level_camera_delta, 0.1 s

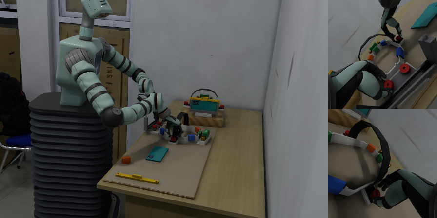R 88 632 1557, 0 100 0, 100 0 4, 26, tips 13 20 104, 18 59 105, 3 59 105. L 15 622 1741, 0 100 1, -93 0 36, 26, tips 12 -21 104, 18 -59 105, 3 -59 105. Base. Camera 685, 2 30 95, 100 -6 0

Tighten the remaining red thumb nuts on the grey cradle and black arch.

R500500501500500500501t500499500i500500500m500500500 L500500500500549500501t500501500i500500500m500500500 B500500500
